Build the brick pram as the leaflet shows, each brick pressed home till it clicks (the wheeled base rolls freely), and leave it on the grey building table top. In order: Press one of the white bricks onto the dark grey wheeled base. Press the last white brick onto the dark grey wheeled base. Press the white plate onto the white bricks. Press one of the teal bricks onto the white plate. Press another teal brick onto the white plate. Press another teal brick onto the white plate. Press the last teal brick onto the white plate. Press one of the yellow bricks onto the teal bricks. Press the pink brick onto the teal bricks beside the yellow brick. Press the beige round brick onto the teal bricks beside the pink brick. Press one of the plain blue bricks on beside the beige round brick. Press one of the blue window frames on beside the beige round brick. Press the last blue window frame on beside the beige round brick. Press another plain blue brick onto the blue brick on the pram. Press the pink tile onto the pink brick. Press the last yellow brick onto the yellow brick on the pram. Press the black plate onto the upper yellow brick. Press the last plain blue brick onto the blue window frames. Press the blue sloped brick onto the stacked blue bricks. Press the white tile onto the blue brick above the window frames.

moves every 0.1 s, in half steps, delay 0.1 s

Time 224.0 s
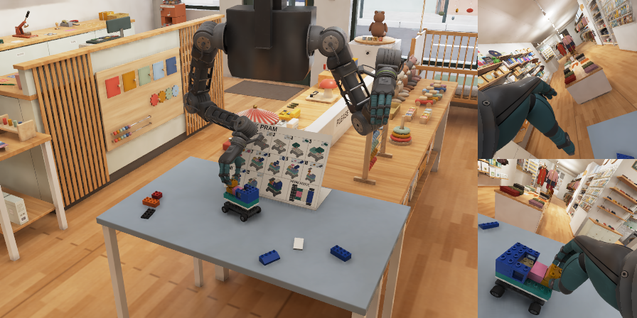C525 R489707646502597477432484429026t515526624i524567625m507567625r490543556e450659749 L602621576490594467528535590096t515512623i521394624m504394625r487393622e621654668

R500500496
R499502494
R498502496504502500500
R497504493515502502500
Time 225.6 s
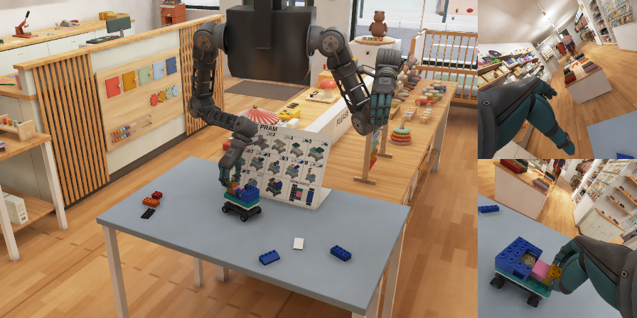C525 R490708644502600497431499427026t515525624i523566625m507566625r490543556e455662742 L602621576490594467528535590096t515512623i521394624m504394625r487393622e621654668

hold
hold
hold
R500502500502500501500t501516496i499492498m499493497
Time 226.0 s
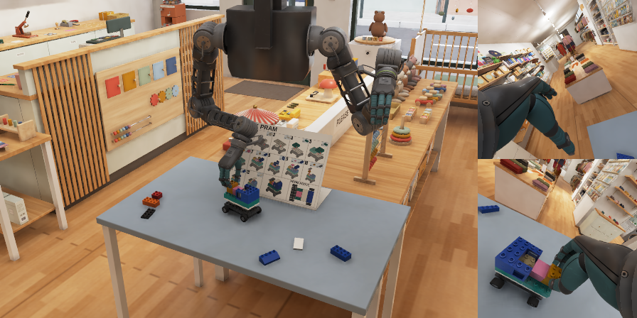C525 R490708644502600497431499427026t515525624i523566625m507566625r490543556e455662742 L602621576490594467528535590096t515512623i521394624m504394625r487393622e621654668

R500504500t500501500i500499500m500499500
Rt500498500i500502500m500502500
R499502502t500497500i500504500m500504500
R499498502t500492500i500510500m500510500r500499502
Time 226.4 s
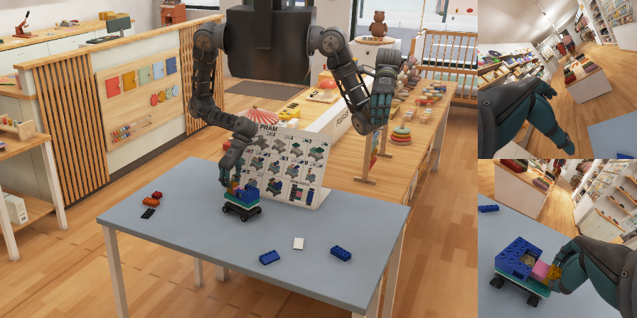C525 R490708644502600497431499427029t515523624i524567625m506567625r490543556e456662741 L602620576490594467528535590096t515512623i521394624m504394625r487393622e621654668

R500492500t500491500i500510500m500510500r500499505
R500484500t500494500i500507500m500506500r500497506
R500480500t501498500r500498506
R500484500t501501500r500499505
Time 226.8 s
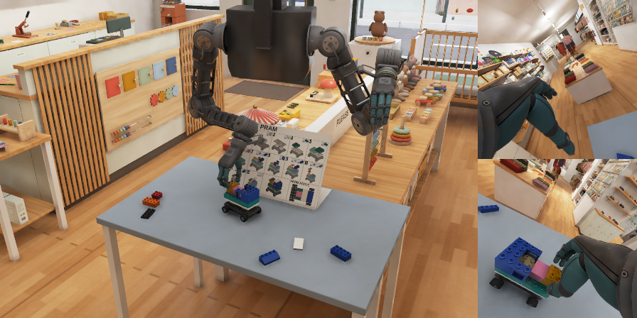C525 R489707644502600498431499427047t514515624i524577625m506578625r490541560e456662742 L602621576490594467528535590096t515512623i521394624m504394625r487393622e621654668

R500492500r500500504
hold
R500498500
hold
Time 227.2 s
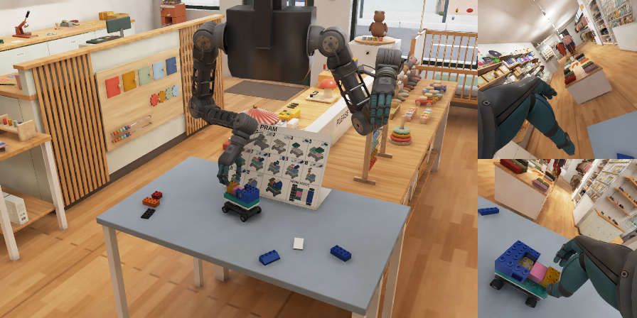C525 R489704644502600498431499427047t515516624i524578625m506578625r490540566e456662742 L602621576490594467528535590096t515512623i521394624m504394625r487393622e621654668

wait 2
Rt499497501i499504501m500496499
Rt500488502i497513502m499480488
Rt500479500i495518500m499468468
Rt500477498i494522498m500473458
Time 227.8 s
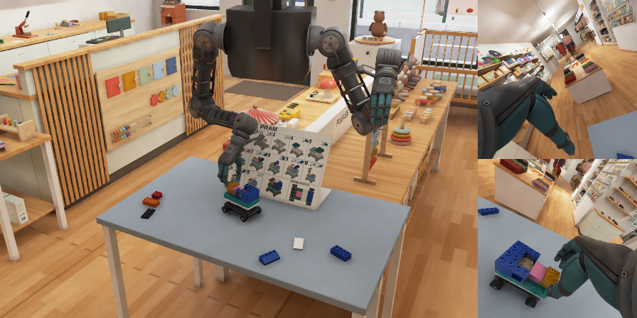C525 R489704644502600498431499427052t515508626i522587627m506564618r490540566e456662742 L602621576490594467528535590096t515512623i521394624m504394625r487393622e621654668

Rt500483497i494515497m501486467
Rm501497484
Rm500499494
Rm500501495
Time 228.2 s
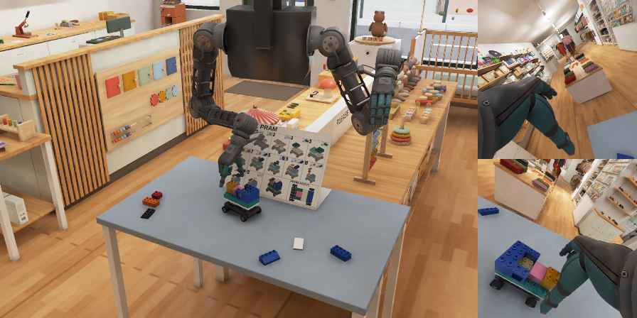C525 R489704644502600498431499427071t515488623i515606624m506543578r490540566e456662742 L602621576490594467528535590096t515512623i521394624m504394625r487393622e621654668

R498498499500498500500t500505501i500495501
R485490498500488500500t500512502i500489502
R467480496500478500500t500514501i500487501
R448484496500468500500t500512498i500487495
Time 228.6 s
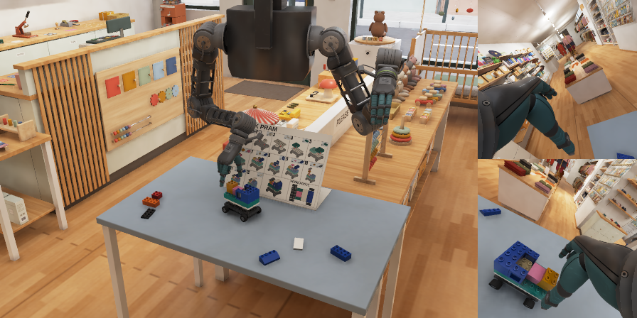C525 R488703644502600498435499424059t515496625i515597625m506544574r490540566e454662742 L602620576490594467528535590096t515512623i521394624m504394625r487393622e621654668

R439494493500462500500t500510492i500489490
R434500492502460501500t500511485i501488483
R434500492500460500500t501510485i501490487e400456502
R434502492500460500500t500504491i500497492e400446502
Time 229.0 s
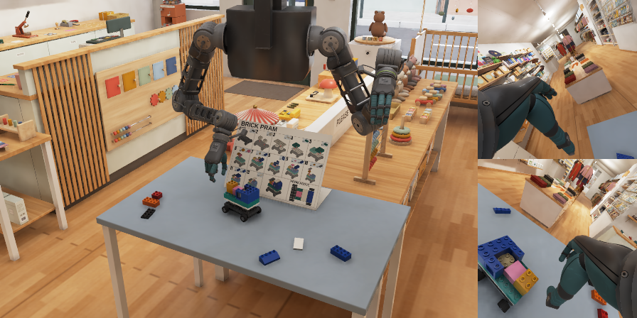C525 R475702643502600499458500409034t515512614i516579612m506544574r490540566e437657744 L602621576490594467528535590096t515512623i521394624m504394625r487393622e621654668

R431502493500462500500t500502497i500502500e406440500
R433504494500462500500t500505498i500497499m500500499r500500499
R436504493500460500500t500503498i500497500m500499500r500500501
R434504492500460500500t500504500i501495499m500500499r500500499
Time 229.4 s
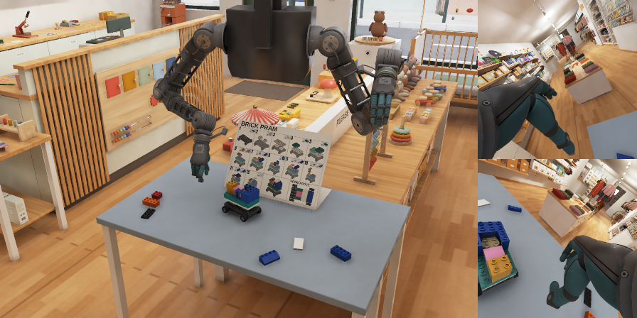C525 R461702641501600499485499401028t516517607i516576608m506544574r490540565e418645744 L602621576490594467528535590096t515512623i521394624m504394625r487393622e621654668

R434506492501460498500t500500499i500501500m500500501r500500501
R433510494503460499500i500501500
R433510494500462500500
R434512492500462500500
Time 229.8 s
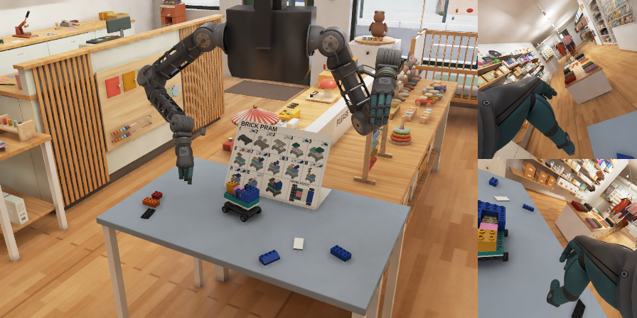C525 R448703640501600500514500401026t516518606i516575608m506544574r490540566e403630741 L602621576490594467528535590096t515512623i521394624m504394625r487393622e621654668

R436514493500460500500
R436514493500460500500
R435516495500462500500
R435520495501462498500
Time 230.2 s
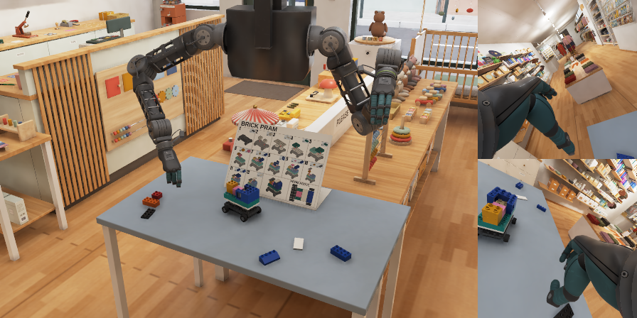C525 R434706638500600500541500409026t516518606i516575608m506544574r490540566e395618736 L602621576490594467528535590096t515512623i521394624m504394625r487393622e621654668

R439524493501460498500
R441526492500460500500
R445530494500458500500
R448534493500458500500
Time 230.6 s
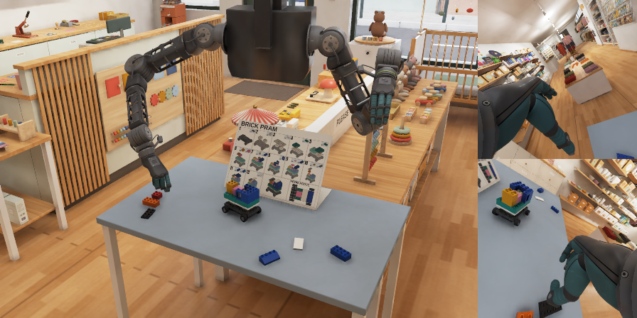C525 R421711637500600500564500423026t516518606i516575608m506544574r490540566e393617731 L602621576490594467528535590096t515512623i521394624m504394625r487393622e621654668

R449540492498460499500
R455546493497460501500
R462552497499460502500
R469556497499460502500
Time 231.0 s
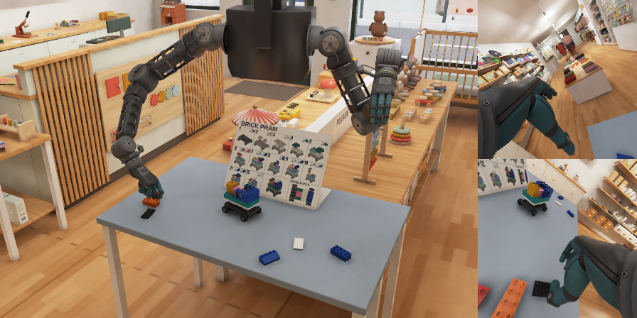C525 R411720636500600500583500445026t516518606i516575608m506544574r490540566e398625724 L602621576490594467528535590096t515512623i521394624m504394625r487393622e621654668

R476558497499462502500
R487552499499468502500
R494542499502474501500
R496524500502486501500
